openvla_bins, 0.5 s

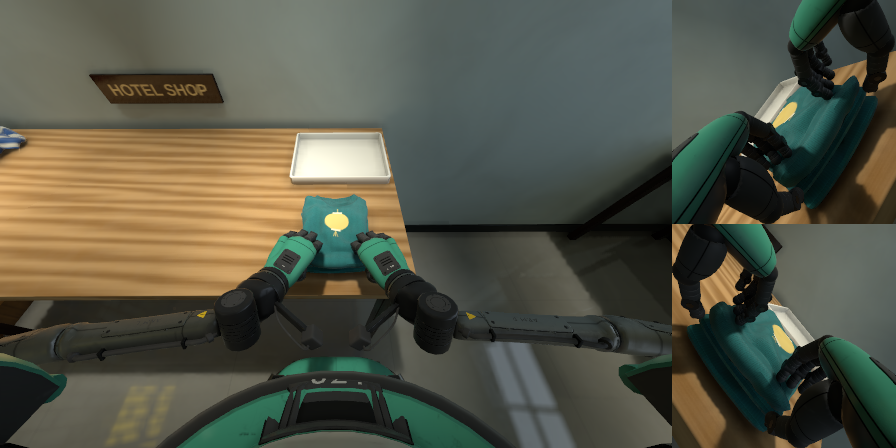R 63 83 508, -7 19 98, -42 -90 14, 35, tips 14 22 124, 21 71 125, 4 72 125, -13 72 121, -27 75 110. L -62 80 509, 4 18 98, -46 88 -14, 35, tips 15 -22 124, 21 -72 126, 4 -72 125, -13 -72 122, -28 -74 109. Base. Head 0 48. Camera 1322, 0 -60 -80

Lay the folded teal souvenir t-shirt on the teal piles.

128 128 128 128 128 128 92 128 128 128 128 128 128 128 128 128 128 128 128 128 128 128 128 128 128 128 128 128 94 128 128 128 128 128 128 128 128 128 128 128 128 128 128 128 119 128 128 128 128
